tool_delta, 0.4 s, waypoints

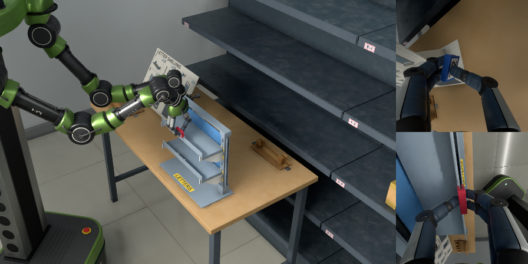R -79 1126 1639, 3 100 2, -84 4 -54, 5, tips 0 -11 144, 12 11 146, -12 12 146. L -38 1271 2037, 28 76 59, 19 56 -81, 3, tips 0 -12 134, 12 -32 149, -12 -32 149. Base. Camera 1421, 0 57 82, 100 0 0

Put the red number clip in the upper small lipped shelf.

R500494503498500500495t500523488i500477488m500477488 L500500500500500500497t500490493i500514498m500514497 B500500500
